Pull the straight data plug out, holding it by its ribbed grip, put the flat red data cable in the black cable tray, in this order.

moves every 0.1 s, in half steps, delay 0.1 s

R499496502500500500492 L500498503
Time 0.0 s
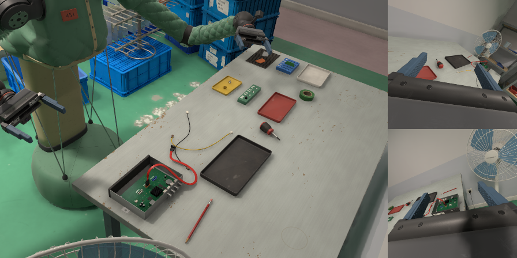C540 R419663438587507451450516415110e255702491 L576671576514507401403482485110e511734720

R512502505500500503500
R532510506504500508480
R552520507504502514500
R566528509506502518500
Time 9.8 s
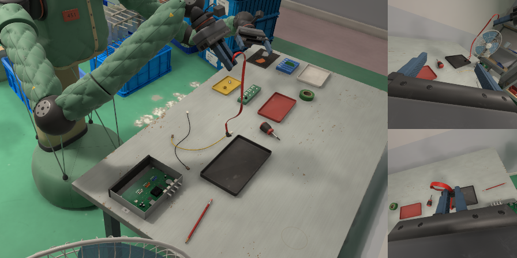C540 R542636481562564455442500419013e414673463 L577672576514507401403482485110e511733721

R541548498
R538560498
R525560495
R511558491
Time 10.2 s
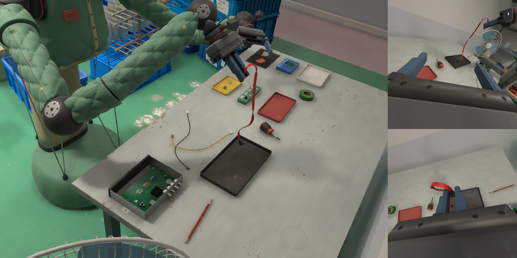C540 R551646481562564455442499419013e418677466 L577672576514507401403482485110e511733721

R502558486
R497564485
R494568485e482548506
R490572484e479550506
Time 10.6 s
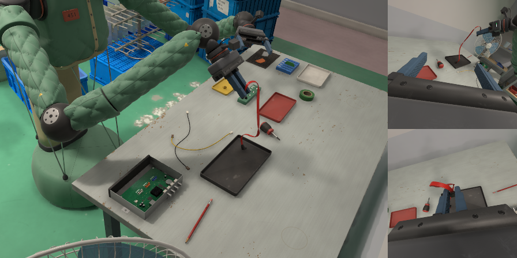C540 R553660478562564455442500419013e414684466 L577672576514507401403482485110e511733721

R480580478502504501500e472550502
R471588470505506504500e466546500
R466594466506510508500e469546503
R469590468508514509500
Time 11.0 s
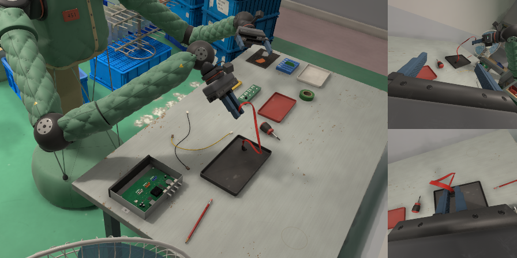C540 R549679473560566455440500420013e405696466 L577672576514507401403482485110e511733721

R477592475511520512500
R486586483514522514500
R492582491515524516500
R496578492517524517500
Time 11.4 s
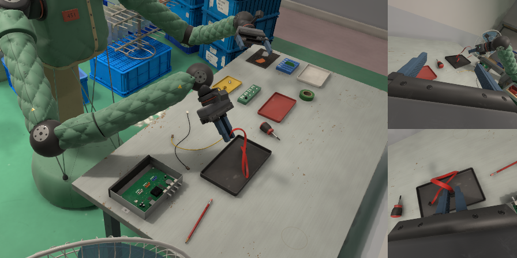C540 R545699468547575453429500430013e405702469 L577672576514507401403482485110e511733721

R503572490520524517500
R512562486518524516500
R523552483518520513500
R528540479515516510500
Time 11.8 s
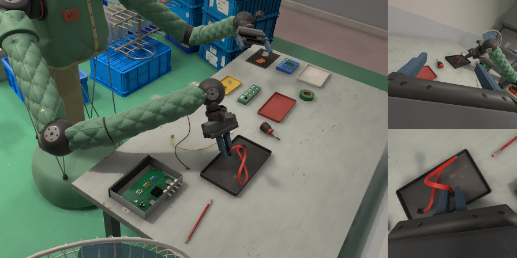C540 R547714466529586457418500443013e413705475 L577672576514507401403482485110e511733721

R532528477512510508500
R530518481509506505500
R517506486
hold
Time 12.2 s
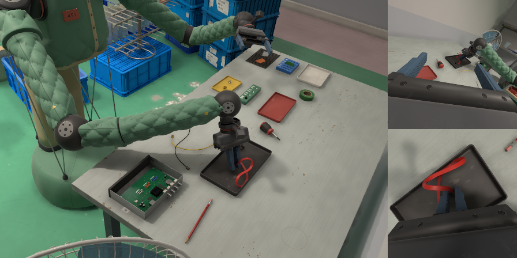C540 R554720462522590463414500449013e419703478 L577672576514507401403482485110e511733721

hold
hold
hold
hold
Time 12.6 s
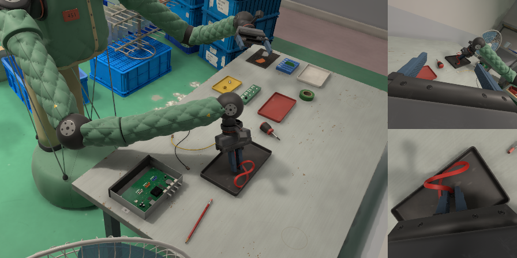C540 R555721461522590463414500449013e420702478 L577672576514507401403482485110e511733721

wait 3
R498496499500500500514
hold
R497496500
hold
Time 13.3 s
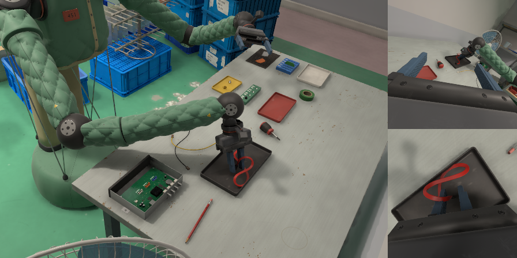C540 R555720461521590463414500449027e420702478 L577672576514507401403482485110e511733721

R491490508
R483478523
R476458537
R470438548e506500505
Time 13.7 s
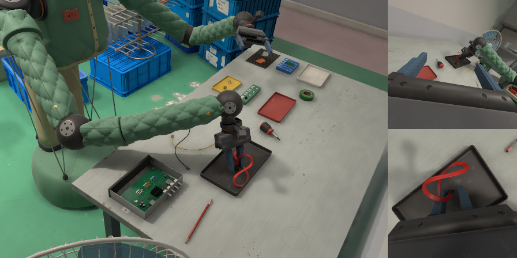C540 R553719463522590463414500449027e419702478 L577672576514507401403482485110e511733721

R469424549497496497513
R470420548488486492500
R472422542483480489528
R477430536482478487500
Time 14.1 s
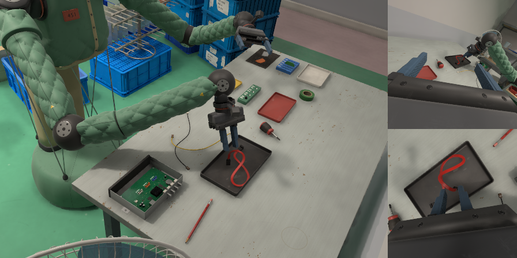C540 R547703474528587459417500444041e415701474 L577672576514507401403482485110e511733721

R485448527485482490500
hold
R497492503
hold
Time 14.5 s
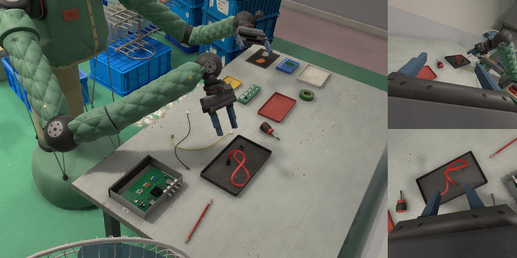C540 R545694478537582456423499436055e413700472 L577672576514507401403482485110e511733721

hold
hold
hold
hold
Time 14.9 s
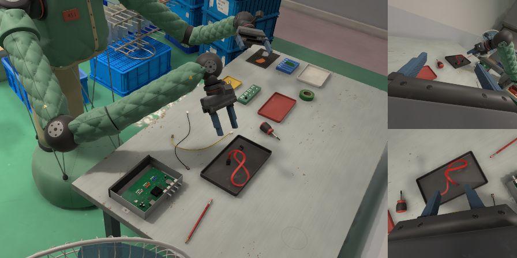C540 R545694478536582456423499436055e413699472 L577672576514507401403482485110e511733721

R497498500
hold
hold
hold
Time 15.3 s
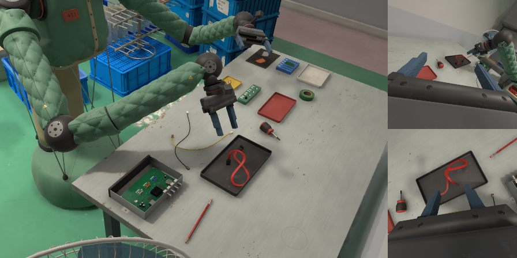C540 R545695478536582456423499436055e413700472 L577672576514507401403482485110e511733721

hold
hold
hold
hold
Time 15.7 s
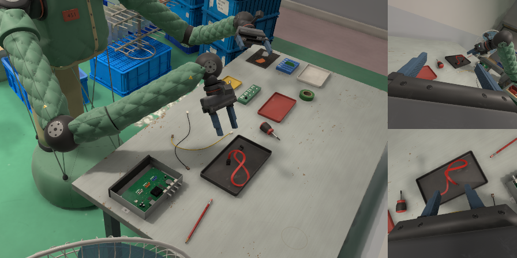C540 R545695478536582456423499436055e413700472 L577672576514507401403482485110e511733721

done
